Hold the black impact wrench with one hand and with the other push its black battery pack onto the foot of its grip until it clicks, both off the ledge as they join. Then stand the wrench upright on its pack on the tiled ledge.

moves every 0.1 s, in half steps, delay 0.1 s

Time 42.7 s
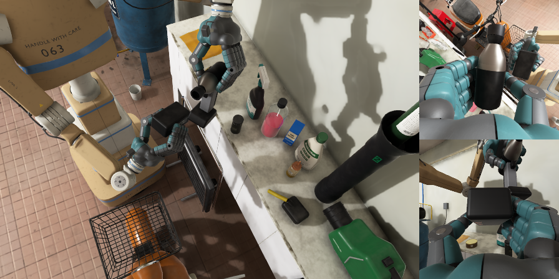C563 R479742387560455566575503434067t500452680i543545683m514545683r486545683l457545683e375749392 L514690397495578437409522534046t500540680i543468684m514468684r486468684l457468684e514693499

L417468523498516499500
L435480520500512500500
L457486516500508503500
L475488510500506503500
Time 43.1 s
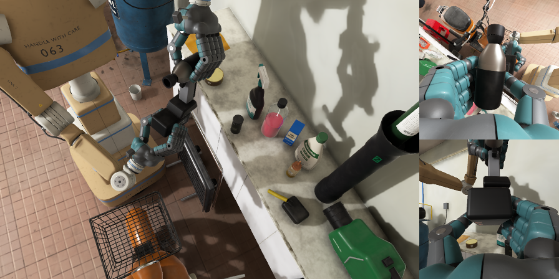C563 R479742387560455566575503434067t500452680i543545683m514545683r486545683l457545683e375749392 L498686401491578438413524543046t500540680i543468684m514468684r486468684l457468684e514687503

L488488505
hold
hold
hold
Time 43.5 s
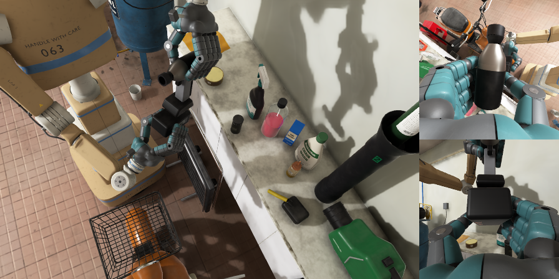C563 R479742387560455566575503434067t500452680i543545683m514545683r486545683l457545683e375749392 L496686402489578439414523545046t500540680i543468684m514468684r486468684l457468684e514686503

hold
R490494502 L489492501
R486494501501498498500 L480496496
R480496499503498500500 L469500489
R476496497503498500500 L462502486
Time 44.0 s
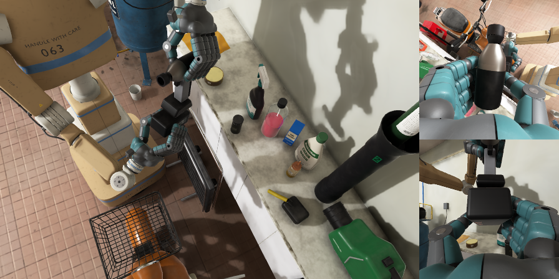C563 R478743387560455566575503434067t500452680i543545683m514545683r486545683l457545683e374749392 L494686401489578439414523545046t500540680i543468684m514468684r486468684l457468684e514688501

R471496496504498498500 L458502484
R471494496504498498500 L459502486
R476494497 L467498490
R481492497 L477496493499500502500
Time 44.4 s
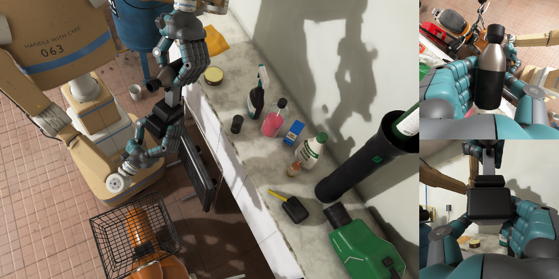C563 R473743385559453566576505435067t500452680i543545683m514545683r486545683l457545683e371751393 L487688397489578439414523545046t500540680i543468684m514468684r486468684l457468684e514695490

R487490499 L487494499
R493494502
hold
hold
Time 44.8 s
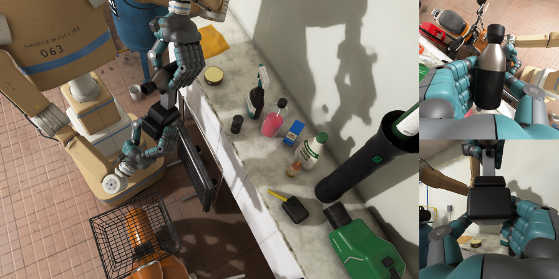C563 R471743384559453566576505436067t500452680i543545683m514545683r486545683l457545683e370752393 L484689396489578439413523545046t500540680i543468684m514468684r486468684l457468684e513697487

hold
hold
hold
hold
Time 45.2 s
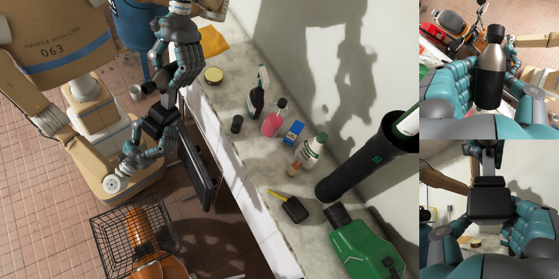C563 R471743384558453566576505436067t500452680i543545683m514545683r486545683l457545683e370752393 L484689396489578439413523545046t500540680i543468684m514468684r486468684l457468684e513697486

L496492502
Li500510497m500510497r500510497l500509498
hold
hold
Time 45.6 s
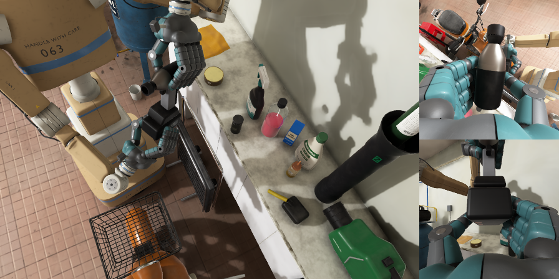C563 R471743384558453566576505436067t500452680i543545683m514545683r486545683l457545683e370752393 L484690396489578439413523545046t500540680i543468684m514468684r486468684l457468684e513697486

R500486503
R503480503
R502474504
R499474507
R498476506
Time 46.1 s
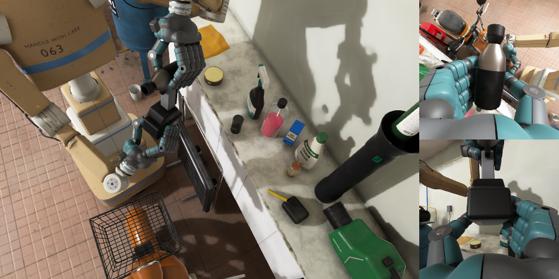C563 R472741384558453566576505436067t500452680i543545683m514545683r486545683l457545683e370752393 L484690396489578439413523545046t500540680i543468684m514468684r486468684l457468684e513697486

R498474506 L495492503499500502500
R500478506
hold
Rt500523496i500489499m500489499r500489499
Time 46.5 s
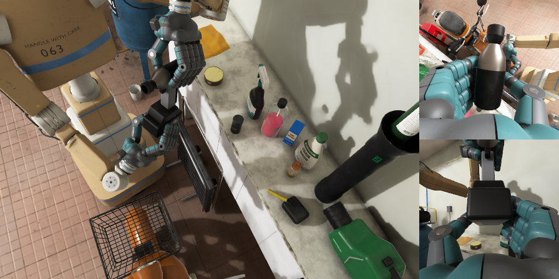C563 R472739385559453566576505436067t500452680i543545683m514545683r486545683l457545683e370752394 L484688396488578438413523545045t500539680i543468684m514468684r486468684l457468684e513696487

R499482504
hold
hold
R497492503
R494502500
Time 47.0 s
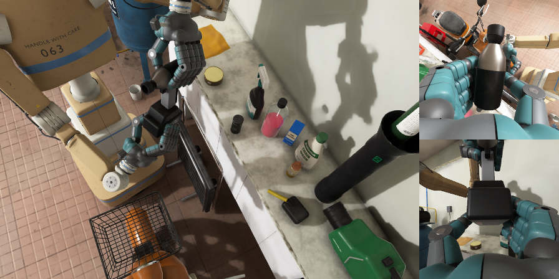C563 R472739385559453566576505436067t500452680i543546683m514546683r486546683l457545683e370752394 L484688396488578438413523545045t500539680i543468684m514468684r486468684l457468684e513696487

R491516498
R490528496
R487530497
R486530495
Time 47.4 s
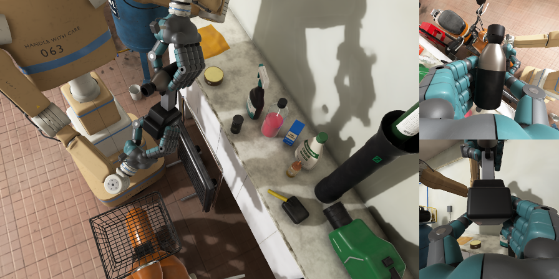C563 R472743384558452566577504436068t500452680i543545684m514545684r486546684l457545684e371751392 L484691396488578439413522545046t500540680i543468684m514468684r486468684l457468684e513698486

hold
R486520498
hold
hold
R486524495
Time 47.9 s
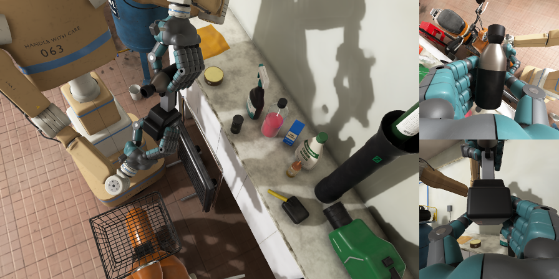C563 R472744384558452566577504436068t500452680i543545684m514545684r486545684l457545684e371751392 L483692396488578439414522545046t500541681i543469684m514469684r486469684l457469684e513699486

R484528494
R484528494
hold
hold
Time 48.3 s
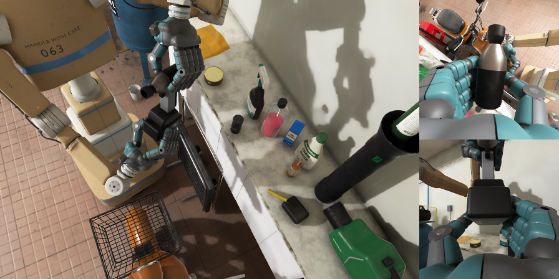C563 R472745384557451566577504436068t500452680i543545684m514545684r486545684l457545684e372750391 L483693395489578439414522545046t500541681i543469684m514469684r486469684l457469684e512700486

R484522497
R486516498
R487506499
R490492502500502503500
R495480503
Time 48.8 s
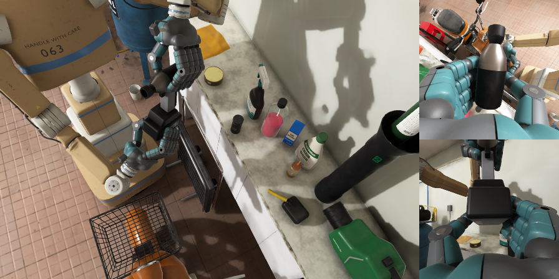C563 R472744384558452566577504436068t500452680i543545684m514545684r486545684l457545684e371751392 L483692396488578439414522545046t500541681i543469684m514469684r486469684l457469684e513700486

R496478505
R498478506
R498482506
R497488503
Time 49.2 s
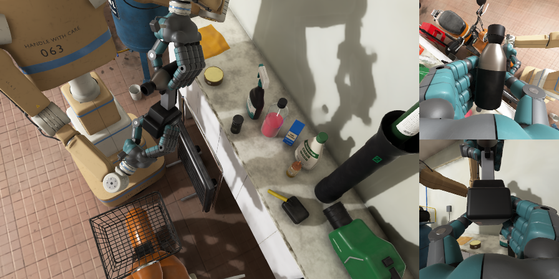C563 R472740385559453566576505435068t500452680i543545684m514545684r486545684l457545684e370752394 L484689396488578438413522545045t500540680i543469684m514469684r486469684l457469684e513697487

Ll500509497
hold
hold
R493502502
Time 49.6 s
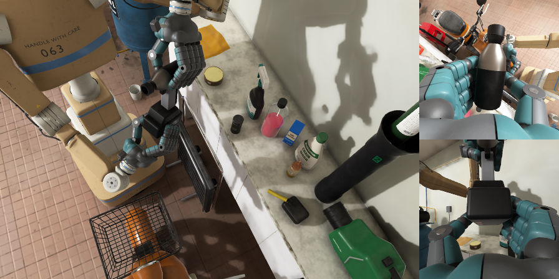C563 R472740385559453565576505435067t500452680i543545684m514545684r486545684l457545684e370752394 L484689396488578438413522545045t500540680i543469683m514469684r486469683l457469683e513697487

R490514499
R488528495
R487538494
R485544493
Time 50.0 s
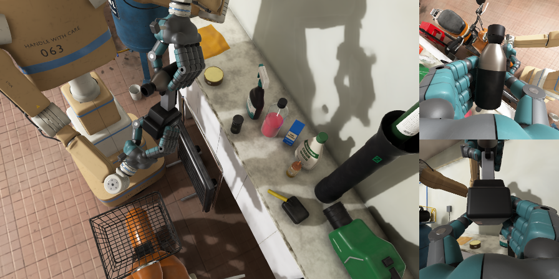C563 R472743384558451565576504435068t500452680i543545684m514545684r486545684l457545684e371751393 L484691396488578439413522545046t500541681i543469683m514469683r486469683l457469683e513698486

R481544491
R480538493
R481532494
hold
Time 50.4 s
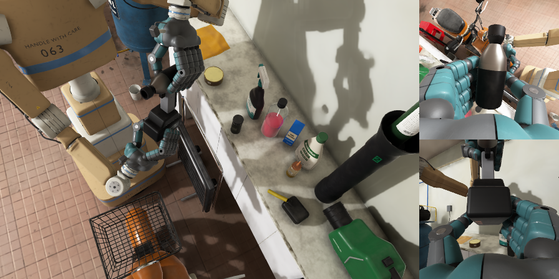C563 R472746384557451565576503435068t500451680i543545684m514545684r486545684l457545684e372750391 L483693395489579439414522545046t500542681i543470683m514470683r486470683l457470683e512701486

hold
R484520497
R487508499
R490492502
R493478505
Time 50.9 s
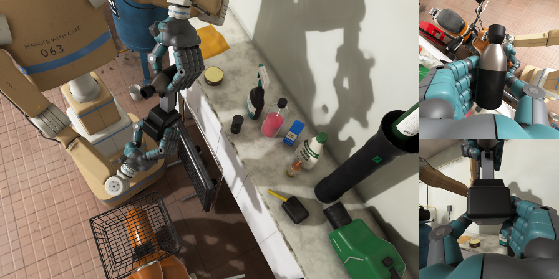C563 R472745384558452565576504435068t500451680i543545684m514545684r486545684l457545684e371751391 L484692395489579439414522545046t500542681i543470683m514470683r486470683l457470683e512700486

R496474505
R499474504
R497480503
hold
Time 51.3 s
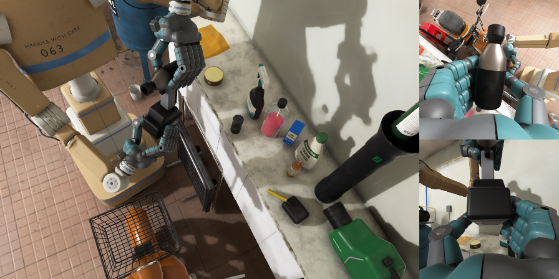C563 R472741384559453565576505435067t500452680i543545684m514545684r486545684l457545684e370752394 L484689396488578438413522545045t500540680i543469683m514469683r486469683l457469683e513697486

hold
hold
R496492505t500512498i500495499m500495499r500494499l500495499
R495492503t500499500i500499500m500499500r500499500l500499500
Ri500501500m500501500r500501500l500501500
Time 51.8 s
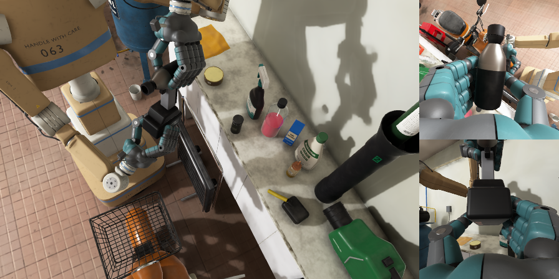C563 R472741384559452565576505435068t500451680i543546684m514546684r486546684l457546684e370752394 L484689396488578438413522545045t500540680i543469683m514469683r486469683l457469683e513697487

Rt500499500i500502500m500502500r500502500l500502500
Rt500499500i500503500m500503500r500503500l500502500
R496496502t500498500i500503500m500503500r500503500l500503500
R488504495t500491500i500508500m500508500r500509500l500508500
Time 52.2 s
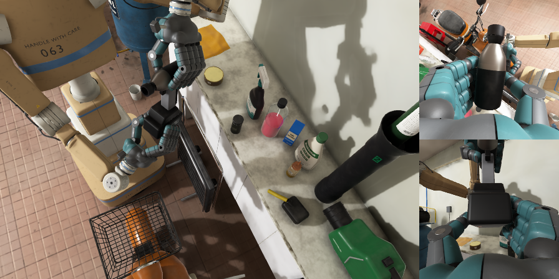C563 R472740384559452565576505435073t500449680i543548684m514548684r486548684l457548684e370752394 L484690396488578439413522545045t500540680i543469683m514469683r486469683l457469683e513698487

R481510486t500486501i500512500m500513500r500514500l500512500
R470518474t500486501i500513500m500513500r500513500l500513500
R461524463t500490500 L496488502
R456528459 L507492501500498503500
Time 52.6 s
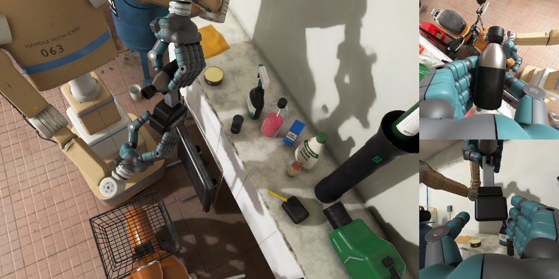C563 R467744379559452565576505435099t500437681i543561684m514561684r486561684l457561684e367752389 L484690396489578439414523545045t500540680i543469683m514469683r486469683l457469683e513698486

R458526463 L524496503503494503500
R468518472 L550504506504490501500
R478510483 L572512509507486501500
L589520511510484501500
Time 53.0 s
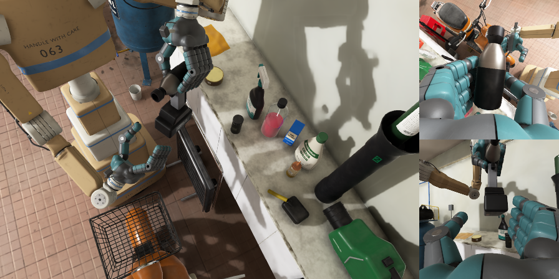C563 R461749371559452565576505435102t500434680i543563684m514563684r486563684l457563684e365750383 L495694396493581442410520540045t500540680i543469683m514469683r486469683l457469683e513698490

R493496502 L593522509510484501500
L591526505508484499500
L588528500506484500500
L587532491506482500500
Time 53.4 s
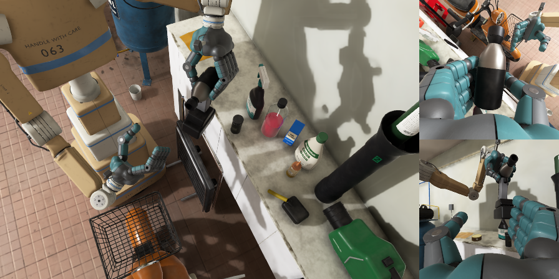C563 R461750371559452565576505435102t500434680i543563684m514563684r486563684l457563684e365750383 L514701397498585447407518532045t500540680i543469683m514469683r486469683l457469683e513700492

L587532486504482498500
L584536480501484498500
L583536477500484497500
L582536473501482496500
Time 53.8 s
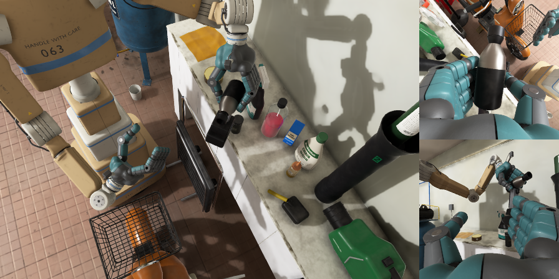C563 R460750371559452565576505435102t500434680i543563684m514563684r486563684l457563684e365750383 L535712393505587450404517521045t500540680i543469683m514469683r486469683l457469683e511706488

L579536470502480494500
L577536469504480493500
L577536469504480493500
L577536469505480491500
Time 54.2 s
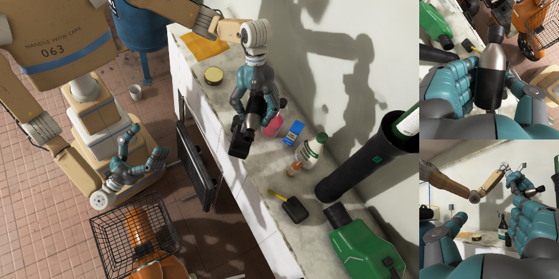C563 R460750371559452565576505435102t500434680i543563684m514563684r486563684l457563684e365751383 L555725387515588455402520508045t500540680i543469683m514469683r486469683l457469683e508710478

L575536472507480492500
L569536478508480491500
L560536486506482490500
L535532493504488493500
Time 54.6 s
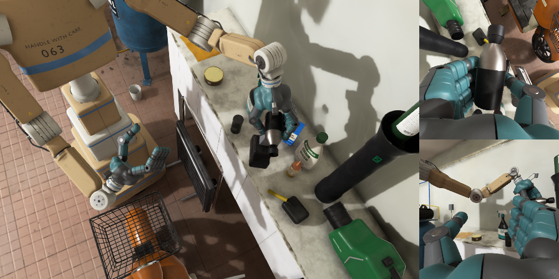C563 R461750371559452565576505435102t500434680i543563684m514563684r486563684l457563684e364751384 L574740382526590465404526494045t500540680i543469683m514469683r486469683l457469683e505710463

L510522498500494494500
L493510499
L490498499
L493488499
